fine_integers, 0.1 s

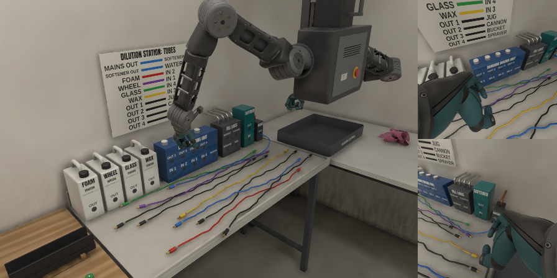R 295 -272 242, -21 40 -89, 98 9 -19, 10, tips 18 29 106, 17 65 108, 6 43 74, -10 40 66. L 309 475 259, -21 -40 -89, -98 11 18, 10, tips 17 -29 106, 18 -65 108, 7 -44 74, -10 -40 66. Base. Camera -574 1217 789, 67 -63 -39, -69 -72 -3
29544,-27179,24167,-18519,-19420,-2066,1012,1752,2907,10606,1746,6511,10792,607,4328,7447,-983,4021,6590,30875,47478,25925,18329,-19723,2179,1004,1720,-2931,10644,1801,-6495,10812,658,-4375,7381,-1006,-4001,6564,0,0,0

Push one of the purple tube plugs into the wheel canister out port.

29581,-27102,24155,-18519,-19423,-2073,998,1757,2899,10607,1763,6496,10783,601,4381,7439,-993,4023,6603,30908,47551,25972,18336,-19728,2182,992,1731,-2935,10642,1803,-6497,10808,659,-4376,7391,-1008,-4000,6573,128,6077,0
